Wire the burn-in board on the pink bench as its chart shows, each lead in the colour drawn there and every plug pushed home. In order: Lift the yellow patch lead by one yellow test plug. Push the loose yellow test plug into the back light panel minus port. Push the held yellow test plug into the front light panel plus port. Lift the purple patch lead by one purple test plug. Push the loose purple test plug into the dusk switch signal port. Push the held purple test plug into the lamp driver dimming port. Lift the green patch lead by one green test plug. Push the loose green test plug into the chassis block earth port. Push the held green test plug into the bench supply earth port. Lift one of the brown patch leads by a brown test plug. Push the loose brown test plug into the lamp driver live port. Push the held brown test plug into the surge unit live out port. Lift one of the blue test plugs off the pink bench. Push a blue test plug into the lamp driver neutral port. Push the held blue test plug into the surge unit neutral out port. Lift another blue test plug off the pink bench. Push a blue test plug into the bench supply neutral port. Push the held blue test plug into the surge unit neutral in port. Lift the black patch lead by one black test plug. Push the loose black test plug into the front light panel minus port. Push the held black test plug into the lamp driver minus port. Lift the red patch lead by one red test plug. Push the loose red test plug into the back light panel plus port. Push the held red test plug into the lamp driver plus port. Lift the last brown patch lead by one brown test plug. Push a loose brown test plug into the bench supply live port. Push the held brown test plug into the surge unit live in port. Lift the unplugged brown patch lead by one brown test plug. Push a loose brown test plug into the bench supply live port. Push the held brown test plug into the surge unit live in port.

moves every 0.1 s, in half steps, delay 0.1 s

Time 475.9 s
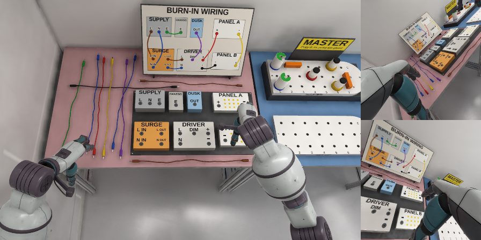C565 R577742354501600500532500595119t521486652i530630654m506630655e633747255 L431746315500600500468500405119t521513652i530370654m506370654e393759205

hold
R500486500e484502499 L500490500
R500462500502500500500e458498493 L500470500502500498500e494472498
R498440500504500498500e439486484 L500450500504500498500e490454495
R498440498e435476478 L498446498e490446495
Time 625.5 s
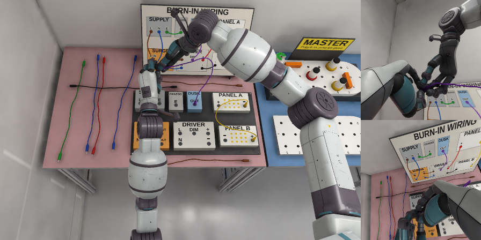C565 R502721407435563458528571564006t521545654i534570655m509572655e623691347 L496723406518541589538581455000t526455633i529431636m509444579e490784248

Rt501505499i499498499m500496499
Rt501510497i499498498m500495498
Rt501511497i499497498m500495498
hold
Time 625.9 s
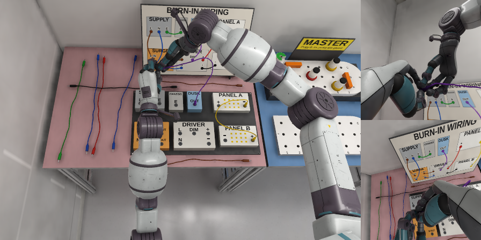C565 R502721407435563458528571564004t521545654i533568655m509572655e623691347 L496723406518541589538581455000t526455633i529431636m509444579e490784248

hold
Lt500495498i500507496
Lt500499500i500501500
Rt501510497m499495498 Lt500501500i500499500
hold
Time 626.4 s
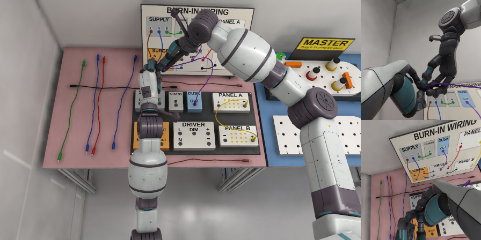C565 R502721407435563458528571564003t521546653i533568654m509572655e623691347 L496723406518541589538581455000t525455634i529430636m509444579e490784248

Lt500501500i500499500
Lt500502500i500498500
Rt501507498i500498499m500496498 Lt500506500i500494500m500500501
Lt500510500i499488499m500501506
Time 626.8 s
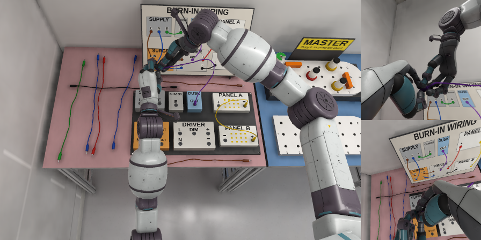C565 R502721407435563458528571564003t521547653i533568654m509572655e623691347 L496723406518541589538581455000t525457634i529429636m509444579e490784248

Lt499507499i498488499m500500507
Rt499506498 Lt499502499i497492499m500500507
Lt499499500i498500500m500500507
Li499503500m500501506
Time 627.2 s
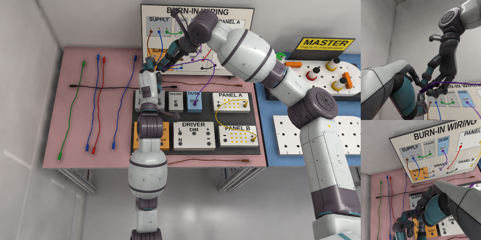C565 R502722407435563458528571564002t522547653i534567654m509571654e623691347 L496723406518541589538581455013t525465633i526416635m509445587e490784248

hold
Lm500500502
Li500501501
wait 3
L489502494
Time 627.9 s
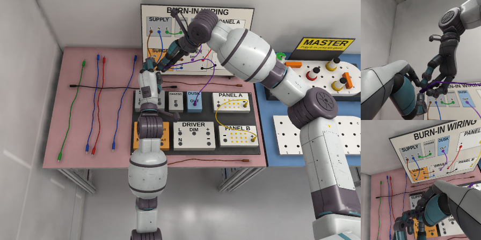C565 R502721407435563458528571564002t522547653i534567654m509571654e623691347 L496723406518541589538581455011t524464633i526420636m509446593e490784248

L471504485
R508498496503498499500t498506498 L449512470499496497500
R524496492505492498500 L429522455495492496500
R537500482515482493500 L417540442485486494500e462512441
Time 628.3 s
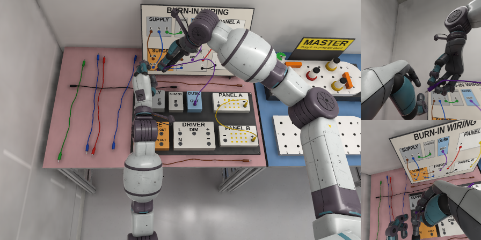C565 R503721406435564458528571565002t522547653i534567653m509571654e624691347 L489725402517541589540580455011t524464633i526420636m509446593e487784245

R538514465526470488500 L412556433474476490500e448508438
R533526452532460484500 L411564429467468486500e458506442
R530536447532456482500 L408568425465466485500e478508451
R530534449533456485500 L404564426465466485500e495508462
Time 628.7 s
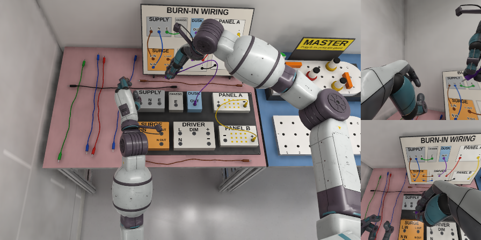C565 R511726399451577458517555582002t522547653i534567653m509572654e632690346 L470737388507556583553568450011t524464633i526420636m509446593e478786233

R530534449533456485500 L404562426462466486500e501508475
R530534447532456484500 L402556425462464486500e501504485
R531534445532458482500 L401550423462464486500e496500494
R531534445534458483500 L397546421462464486500e489496500
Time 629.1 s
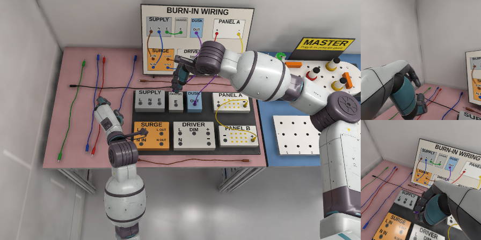C565 R518733389473590466495533594002t522547653i534567653m509572654e642690344 L450750373496574567571549450011t524464633i526420636m509446593e477788226

R530536443533456485500t497506498i500500501m500495498 L395544421462466486500e483494506
R532536443532456484500 L394544423462466486500e478490513
R533536444532458482500 L394544423462466486500e472486517
R531536445532458482500 L394542424462466486500e467482520
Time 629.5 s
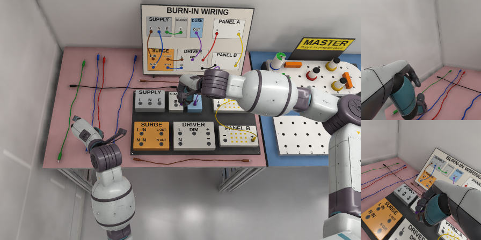C565 R525740378492598484468512594002t521547653i534567654m509572654e651691342 L428760356491588546586530459011t524464633i526420636m509446593e474787226

R533542446532458484500 L392544422461466485500e463480520
R533550446532458484500 L392544424461464485500e458478521
R536560449532458484500t498507498 L394544424462466486500e454476519
R535572457526464486500 L402552430465468485500e457478514
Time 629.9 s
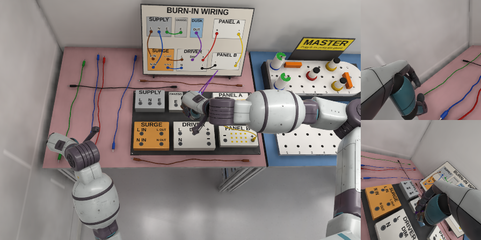C565 R533749368505600508442497582002t521547653i534567654m509572654e660692338 L406770339494598521596512475011t524464633i526420636m509446593e467784228

R532580471521472489500i500499499 L414562438470472489500
R525582486514480492500e526530482 L436574455477480492500
R518582496508488496500m500494498e516530485 L463584473484488496500
R513568505t498508497 L483580487492494499500
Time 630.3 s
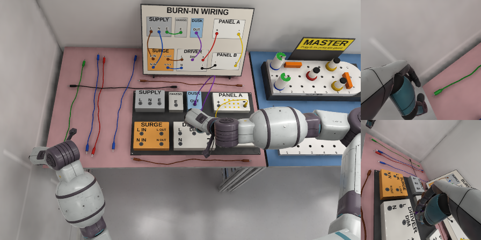C565 R538765363510597523427491568001t521547653i534566654m509572654e667698334 L391783327500600502600500491011t524464633i526420636m509446593e460781229

R511556506 L495566496
R506534507500500500500t498509497 L498540499
L500516500
R500504500i499499500m499493497 L501506498500500500500
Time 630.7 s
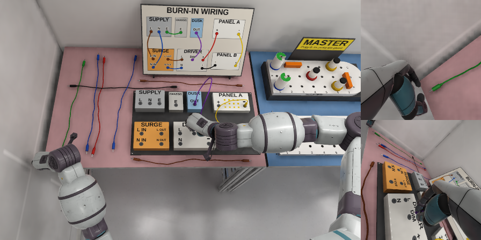C565 R541775364510597524427491568001t521547653i534566654m509572655e668703332 L389794326500600500600500492011t524464633i526420636m509446593e462782226

hold
hold
L502500501
hold
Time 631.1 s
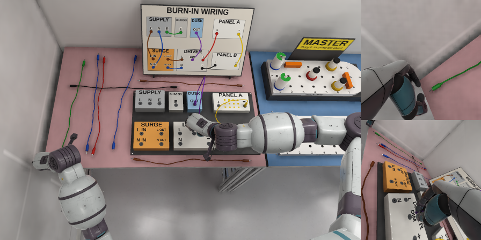C565 R540775364510597524427491568001t521548653i533567654m509571655e668703332 L390794326500600500600500492011t524464633i526420636m509446593e463782226

L502498501
hold
hold
hold
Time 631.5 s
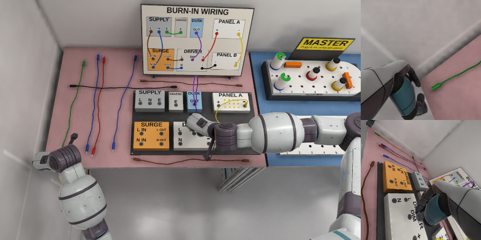C565 R540775364510597524427491568001t521548653i533567654m509571655e668703332 L390794326500600500600500492011t524464633i526420636m509446593e463782226

hold
hold
hold
hold
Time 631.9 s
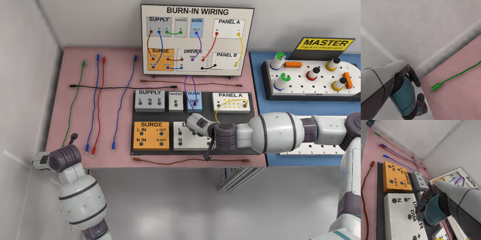C565 R540775364510597524427491568001t521548653i533567654m509571655e668703332 L390794326500600500600500492011t524464633i526420636m509446593e463782226

hold
hold
hold
hold
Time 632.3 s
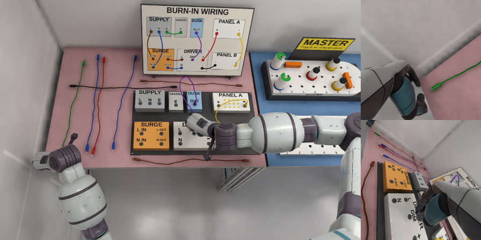C565 R540775364510597524427491568001t521548653i533567654m509571655e668703332 L390794326500600500600500492011t524464633i526420636m509446593e463782226

hold
hold
R498500499503492491500 L503508516
R497500497507486481500 L504516529
R493500495510480472500 L506522541
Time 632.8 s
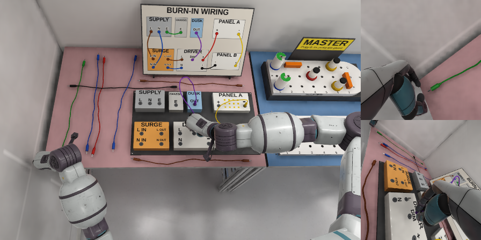C565 R540775364513596526424493565001t521548653i533567654m509571655e668703332 L390795328500600500600500492011t524464633i526420636m509446593e463782227

R491502495510476467500e455470528 L504526540
R492502493509478469500e456470526 L504526529
R496500494508484477500 L503522516
R500498496505492487500 L502510507
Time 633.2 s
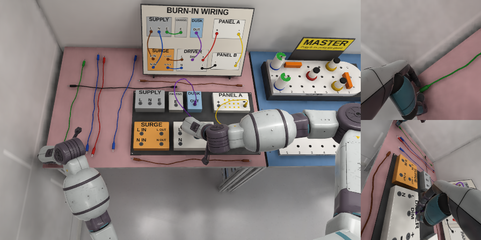C565 R540776363528589535415505553001t521548653i533567654m509571655e660698337 L391800335500600499600500492011t524464633i526420636m509446593e464781232

R501498498t497508497
hold
L500502500
hold
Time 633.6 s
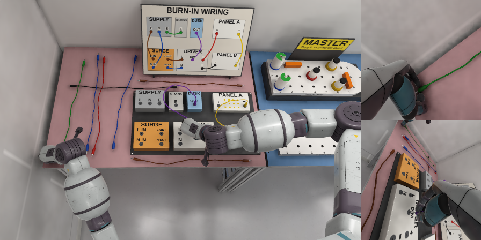C565 R540775363530588537414508551001t521547653i533566654m509571655e657696338 L391801335500600500600500492010t524464633i526420635m509446593e465781233

hold
R500512496
R498524493 L500502500t500499500i500502500
R500528494502500501500 Lt500496500i501505500
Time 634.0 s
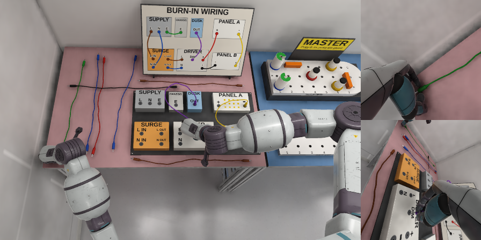C565 R540777362530588537414508551001t521547653i533566654m509571655e657697338 L391801335500600500600500492010t524464633i526420635m509446593e465781232

R500520500
R500514504 L500502500t500496500i501505501
R499510508 Lt500497500i500504501
R500510506 Li500505500
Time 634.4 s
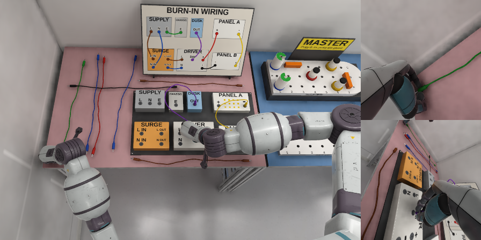C565 R540781363530588538414507551001t521547653i533566654m509571655e657700338 L391801335500600500600500492003t524460634i527426635m509446593e465782232

R499512502 Lt500497500i500505500
R500508500 Lt500496500i501505500
Lt500498498i500501499
Lt501494496i501505496m500500497
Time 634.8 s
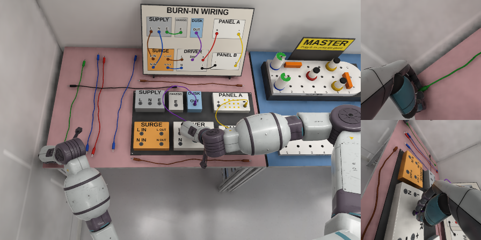C565 R540782363530588538414507551001t520547653i533566654m509571655e657701338 L391801335500600500600500493000t524457634i527430636m509446593e465781232

Lt502490494i502509494m500501496
Lt501489495i502510495m500500496
Li502511495m500500496
L500500500m500500496
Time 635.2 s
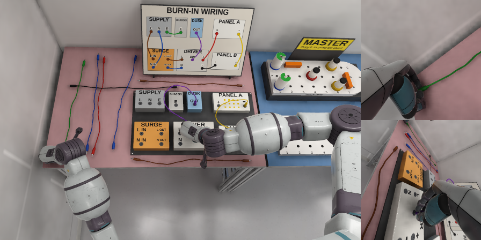C565 R540782363530588538414507551001t520547653i533566654m509571655e657701338 L391801335500600500600500492000t524455632i528431634m509446588e465782232

Lt502490496m500500496
R500504500t498511497m500492497 Li502511494m500500496
R500512500t499517494i499496499m500489495
R500520500t500519493i499495498m499488494e497504501 Lm500500496
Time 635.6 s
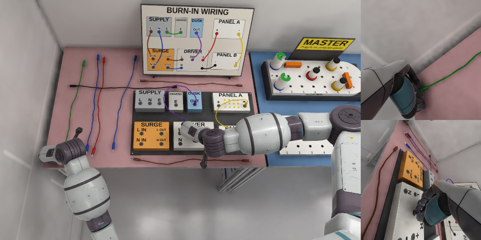C565 R540782363530588538414507551001t520548653i533566654m509571655e657701338 L391801335500600500600500492000t524456632i527431635m509446583e465782232

R500526500t500519493m499487494
R500526500t500519493
R502524501 Lm500499498
Rt504520493i499494498m499489496
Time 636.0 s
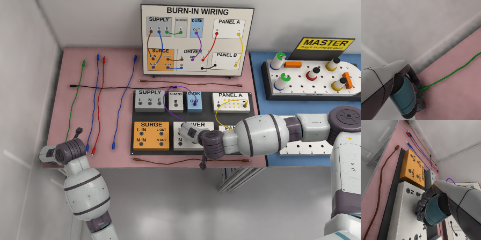C565 R539785363530587538414507551000t520548653i533564653m509571654e656702338 L391801335500600500600500492000t524456632i527431635m509446580e465782232

hold
R501516503t503515495i499496498m500492497
R501512503t501505499i500499500m500497499
R501510503t499500500i500501500m500500499
R501506503t499500500i500502501m500501500
R501502503t499500499i500503500
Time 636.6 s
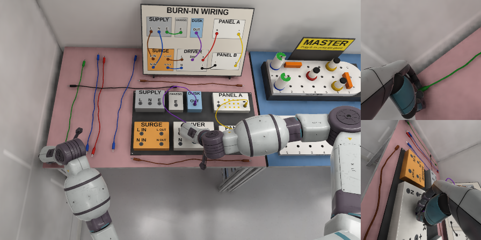C565 R539785363529588538414506551000t520547653i533563653m509572655e656703338 L391801335500600500600500492000t524456632i527431635m509445578e465782232

R501498503t500500499i500504500m500501499
R501496503t500498499i501506500m500503499
R501492503t500493500i501512501m500507499
R500492500t501488500i501515501m500509500
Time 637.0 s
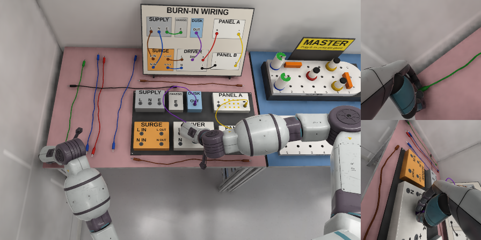C565 R540785363530588538414507551005t520545653i533567653m509574654e656702338 L391801335500600500600500492000t524456632i527431635m509445578e465782232

Rt501492501i500510502m500505501
Ri500504501m500501501
Rt501500500
Rm500499500
hold
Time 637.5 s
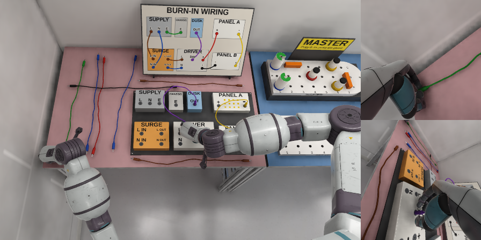C565 R540784363530588538414507551024t521536653i534580654m509581655e656702338 L391801335500600500600500492000t524456632i527431635m509445578e465782232

hold
hold
R501504498
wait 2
R500500500
hold
R497492497 L500490500
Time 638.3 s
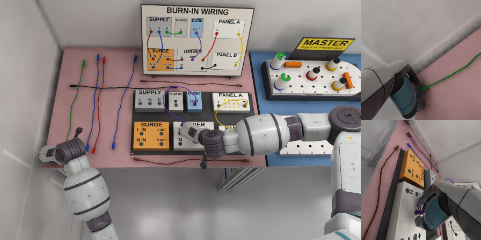C565 R540784363530588538414507551024t521536653i534580654m509581655e656702338 L391801335500600500600500492000t524456632i527431635m509445578e465782232

R495476490 L502472501
R491450479e495474507 L503442503502502501500
R487426472500502500500e490462511 L504414506504506501500
R473406469502506501500e474458518 L503392514512516502500e472484507
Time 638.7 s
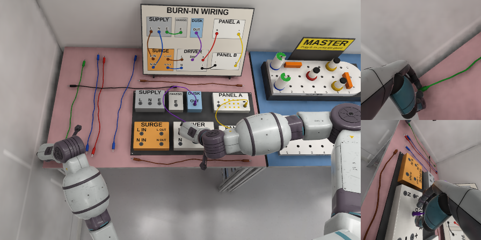C565 R538777360530588538414507551025t521536653i534580654m509581655e656700338 L392793336499600501600501491000t524456632i527431635m509445578e464781233

R455398471502508501500e453460523 L503380527521528506500e470486500
R429410480502510501500e421466530 L503378537527538508500e470488495
R399434497502510501500e389478534 L501376543531542507500e470486495
R379462511502510501500e369490531 L500380545533544508500
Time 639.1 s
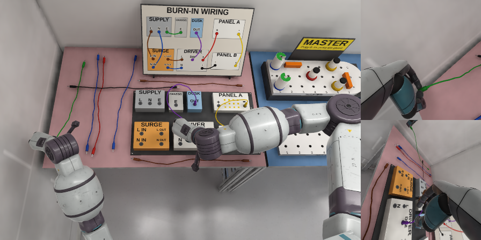C565 R528758355530588538417504556025t521536653i534580654m509581655e648692343 L393768342496599516596508472000t524456632i527431635m509445578e458778234

R370472518502508501500e363494524 L500380545535546509500
R370478516504508501500e365496514 L500376545538546508500
R372488512504508501500e366504506 L502376546538546508500
R371502510505508504500e367510498 L500376545538544508500
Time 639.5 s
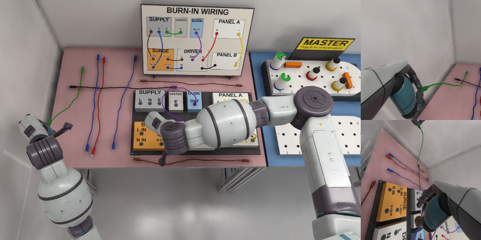C565 R502753359533587536421504561025t521536653i534580654m509581655e621690348 L393744352499592539582523447000t524456632i527431635m509445578e451774234

R371518508503508503500e367518489 L500380545535546509500t503490497i503512493
R382530503503508503500t500496500i500504500m500504500e379524481 L498382546535544509500
R397534500505508504500e396526476 L498386546536542507500
R422534499e420524479 L499396544534540506500
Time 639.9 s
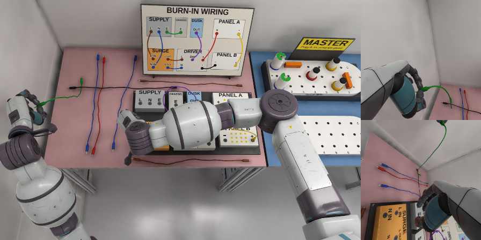C565 R477757360534587535425502566029t521534653i534582654m509583655e594693346 L394719362508581558561542433000t524455633i531432635m509445578e442767237

R445530499503502503500 L499406542530536505500
R470520502 L504418542526532505500
R487508501 L512430543522528504500e488466543
L523446541518524502500
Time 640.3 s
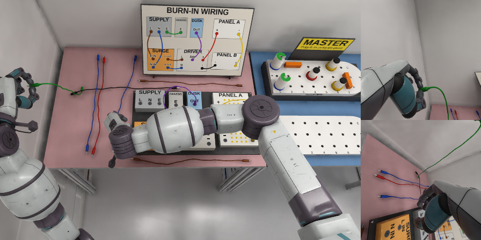C565 R467761360534587536427500568032t521532653i534584654m509585655e581697342 L395700371520570568541557429000t524455633i531432635m509445578e435758243

L534462540513518500500
L540478536506514500500
L543488533504510500500
L542494530503508499500
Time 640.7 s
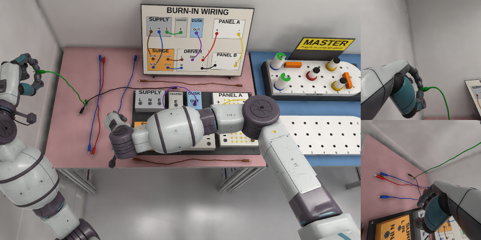C565 R467761360533587536427500568032t521532653i534584654m509585655e581697342 L402693379528566570532563429000t524455633i531432635m509445578e435753251

L545494529500506500500t504490495i499512492
L545494529500506500500
L545496529500508500500
L544496531501508498500
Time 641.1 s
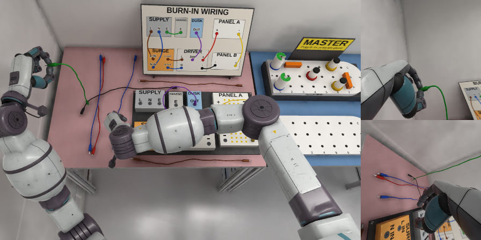C565 R467761360533587537426500568032t521532653i534584654m509585655e581697342 L411692384531565569528563428000t525456633i529431635m509445578e438753255

L543492529501506498500
L541496528500506500500
L538498525500506500500
L526496516e515500518
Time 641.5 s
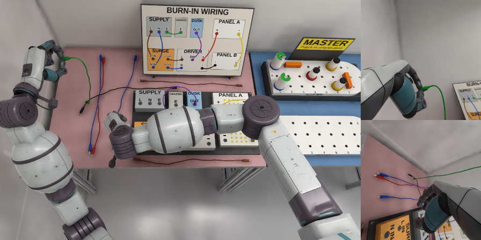C565 R467761360533587537426500568032t521532653i534584654m509585655e581697342 L420691390534565567525563426000t526456633i529432635m509445578e440752260

L512498507
hold
L500500500
hold
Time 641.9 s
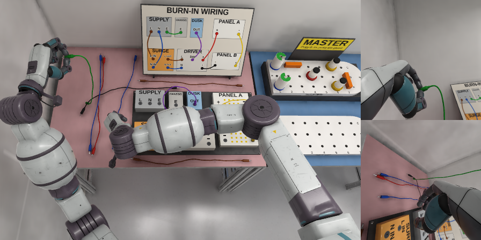C565 R467761360533587537426500568032t521532653i534584654m509585655e581697342 L423690392535565567524563426000t526456633i529432635m509445578e442752262

L500500500
hold
L498500499
hold
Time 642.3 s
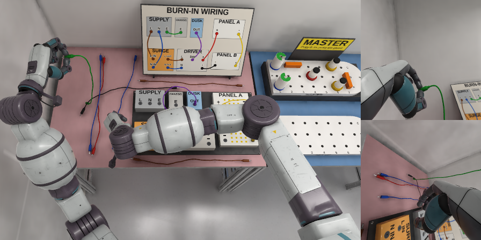C565 R467761360533587537426500568032t521532653i534584654m509585655e581697342 L423690392535565567524563426000t526456633i529432635m509445578e442752262

hold
hold
hold
hold
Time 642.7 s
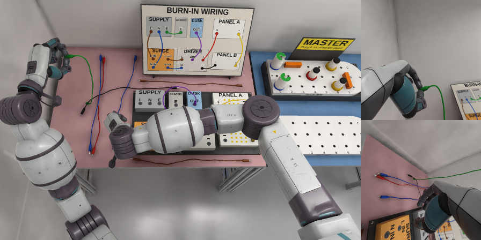C565 R467761360533587537426500568032t521532653i534584654m509585655e581697342 L422690392535565567524563426000t526456633i529432635m509445578e442752262

hold
hold
hold
hold
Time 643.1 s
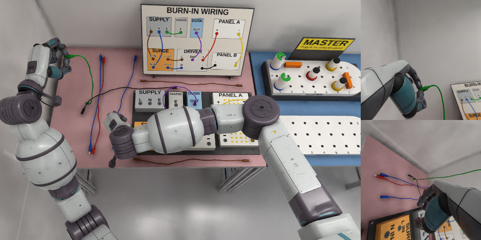C565 R467762360533587537426500568032t521532653i534584654m509585655e581697342 L422690392535565567524563426000t526456633i529432635m509445578e442752262

hold
hold
hold
hold
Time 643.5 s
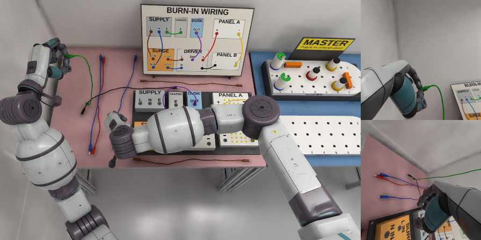C565 R467762360533587537426500568032t521532653i534584654m509585655e581697342 L422690392535565567524563426000t526456633i529432635m509445578e442752262

hold
hold
hold
hold
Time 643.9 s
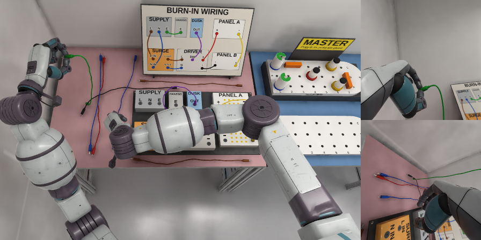C565 R467762360533587537426500568032t521532653i534584654m509585655e581697342 L422690392535565567524563426000t526456633i529432635m509445578e442752262

hold
hold
hold
hold
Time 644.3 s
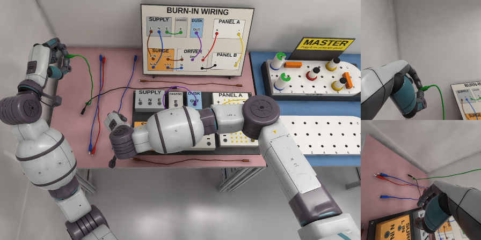C565 R467762360533587537426500568032t521532653i534584654m509585655e581697342 L422690392535565567524563426000t526456633i529432635m509445578e442752262

hold
hold
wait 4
L485494499
L471486498500498500500
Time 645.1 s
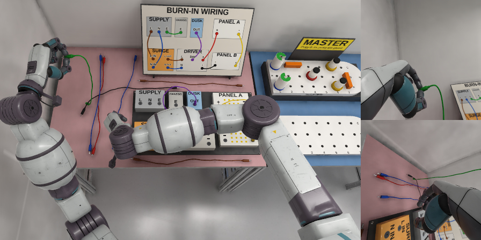C565 R467762360533587537426500568032t521532653i534584654m509585655e581697342 L422690392535565567524563426000t526456633i529432635m509445578e442752262

R500500500 L460480498500494500500
L458482497500494500500
L458480497500494500500
L458480497500494500500t503490496
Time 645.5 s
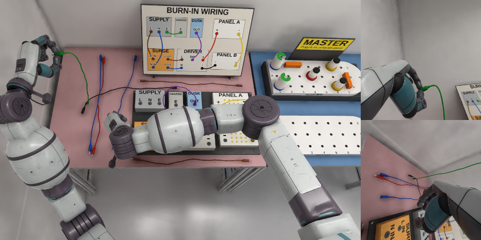C565 R467762360533587537426500568032t521532653i534584654m509585655e581697342 L414687391533565568527563427000t526456633i529432635m509445578e439748263

L460484492500494500500
L462488488500494500500
L464490482502494501500
L467492479502494501500
